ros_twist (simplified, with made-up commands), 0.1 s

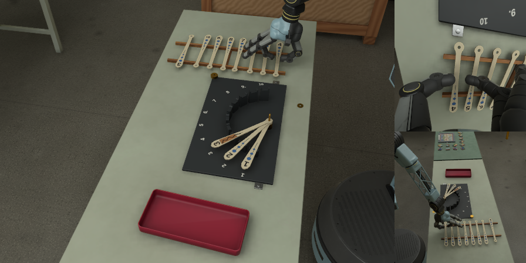R 481 -371 33, 16 -3 -99, 96 -23 16, 20, tips 0 -23 158, 30 120 161, 0 20 161, -30 119 162. Camera 855 937 1008, -3 -70 -71, -100 8 -4

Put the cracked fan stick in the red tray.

twist: {linear: {x: 0.050, y: 0.112, z: 0.083}, angular: {x: 0.00, y: 0.04, z: 1.06}}
gripper: {position: 0.020}
thumb: {thumb_x: 0.000, thumb_y: 0.000, thumb_z: 0.000}
index: {index_x: 0.000, index_y: 0.000, index_z: 0.000}
middle: {middle_x: 0.000, middle_y: 0.000, middle_z: 0.000}
ring: {ring_x: 0.000, ring_y: 0.011, ring_z: -0.007}
